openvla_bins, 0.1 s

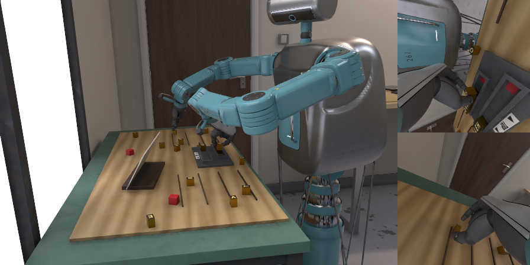R -114 -29 1615, -22 94 27, 17 -24 96, 21, tips 16 22 124, 16 72 126, 6 44 74. L 77 39 1235, -18 61 77, -98 -8 -17, 8, tips 15 -31 124, 16 -63 125, 7 -45 63. Base. Camera 401, -4 -97 -24

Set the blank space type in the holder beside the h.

129 131 129 128 128 128 40 128 129 128 128 127 128 128 128 128 129 130 129 128 128 128 0 128 128 128 128 128 128 128 128 128 128 128 128
